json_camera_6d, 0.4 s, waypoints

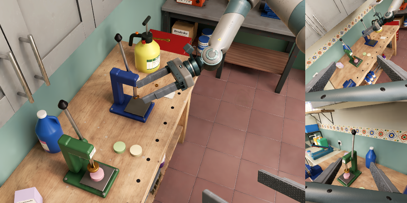R -33 -35 972, -90 43 3, -25 -57 78, 86. L 153 154 504, -51 -17 84, 86 -12 50, 128. Camera 1031, 0 -68 -73
{"right": {"position": [-0.033, -0.035, 0.972], "rotation": [-0.354, -0.695, -0.625, -0.253, -0.573, 0.780], "gripper": 0.086}, "left": {"position": [0.153, 0.154, 0.504], "rotation": [-0.019, -0.979, -0.205, 0.857, -0.122, 0.500], "gripper": 0.128}}

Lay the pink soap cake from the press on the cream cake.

{"right": {"position": [-0.099, 0.111, 1.009], "rotation": [-0.513, -0.631, -0.582, 0.001, -0.679, 0.734], "gripper": 0.086}, "left": {"position": [0.154, 0.153, 0.503], "rotation": [-0.017, -0.978, -0.207, 0.857, -0.121, 0.501], "gripper": 0.128}}
